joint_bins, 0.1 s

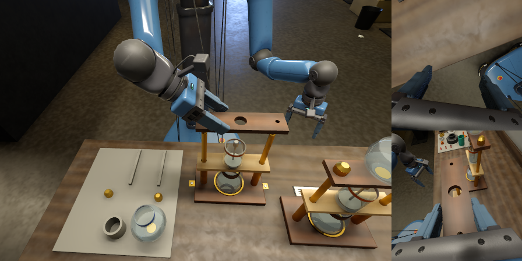R joints 0 41 88 52 -107 127, 650 -51 315, 15 75 -64, 98 -20 0, 57. L joints 11 15 101 1 -111 124, 521 300 79, 9 0 -100, -71 -70 -6, 94. Torso joints 621. Base. Camera 983 -155 648, -67 9 -74, 15 99 -2

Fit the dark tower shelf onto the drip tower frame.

128 127 128 128 129 127 129 128 128 128 128 128 128 255 128 128 128 128
